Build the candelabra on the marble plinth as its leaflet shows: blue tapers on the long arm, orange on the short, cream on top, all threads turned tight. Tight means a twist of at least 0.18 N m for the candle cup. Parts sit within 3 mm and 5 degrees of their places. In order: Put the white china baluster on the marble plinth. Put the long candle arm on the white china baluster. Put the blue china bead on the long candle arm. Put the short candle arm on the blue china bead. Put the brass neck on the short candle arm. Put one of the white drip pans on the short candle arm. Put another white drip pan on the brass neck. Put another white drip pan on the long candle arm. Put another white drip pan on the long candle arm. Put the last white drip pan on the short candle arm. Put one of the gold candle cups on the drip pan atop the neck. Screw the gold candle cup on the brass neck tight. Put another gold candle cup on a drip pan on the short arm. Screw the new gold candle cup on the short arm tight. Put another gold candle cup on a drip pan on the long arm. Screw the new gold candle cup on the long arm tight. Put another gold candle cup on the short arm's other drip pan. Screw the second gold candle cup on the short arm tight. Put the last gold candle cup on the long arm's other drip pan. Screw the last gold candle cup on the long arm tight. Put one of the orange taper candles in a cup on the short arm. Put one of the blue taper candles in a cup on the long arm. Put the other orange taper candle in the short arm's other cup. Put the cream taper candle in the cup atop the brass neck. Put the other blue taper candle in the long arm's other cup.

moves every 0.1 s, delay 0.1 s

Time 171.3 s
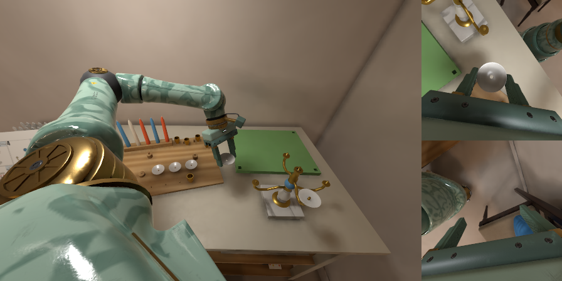C541 R611658191500600499597500475110e545618168 L521600339525591466421499438055e436538348 E550541

L551483493500508499500e553485512
L551484493500507499500e554488508
Re500501499 L550485493500505499500
L549484494
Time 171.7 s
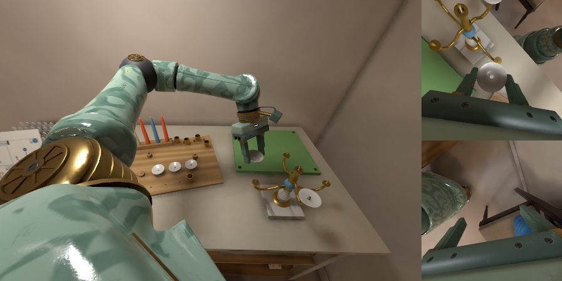C541 R611657191500600499597500475110e545617167 L540593336522591464416499446055e454533351 E550541

L544486495
L539489496
L532491497
L524495497
